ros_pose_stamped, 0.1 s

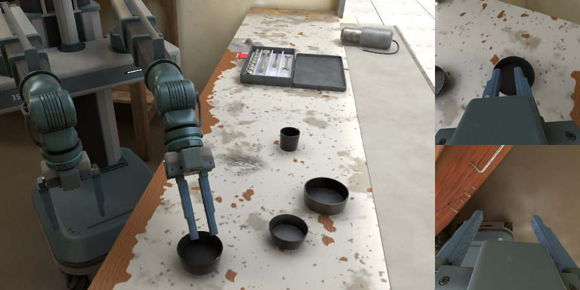R 619 -197 671, -1 0 -100, -11 -99 0, 80. L 855 -46 745, 70 -19 -69, -26 -97 1, 22. Camera 1272 -290 1217, -71 46 -53, 55 84 0
right_pose: {position: {x: 0.6195, y: -0.1974, z: 0.6714}, orientation: {x: -0.999, y: 0.053, z: 0.004, w: 0.002}}
right_gripper: {position: 0.0800}
left_pose: {position: {x: 0.8551, y: -0.0462, z: 0.7452}, orientation: {x: 0.912, y: -0.117, z: 0.390, w: 0.054}}
left_gripper: {position: 0.0215}

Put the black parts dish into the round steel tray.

right_pose: {position: {x: 0.6195, y: -0.1974, z: 0.6712}, orientation: {x: -0.999, y: 0.053, z: 0.004, w: 0.002}}
left_pose: {position: {x: 0.8620, y: -0.0562, z: 0.7360}, orientation: {x: 0.921, y: -0.122, z: 0.365, w: 0.053}}
